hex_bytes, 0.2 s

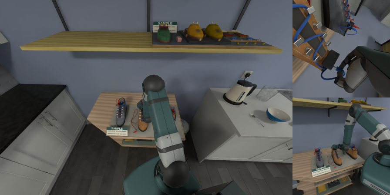R -17 697 668, 37 27 89, -92 -3 40, 1, tips 16 34 107, 19 54 109, 7 46 63. Base. Head -25 44. Camera 900, 0 69 73, 100 0 0

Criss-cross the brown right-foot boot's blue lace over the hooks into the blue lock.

800800800800800800FFF800800800800800800800800800800800800800800
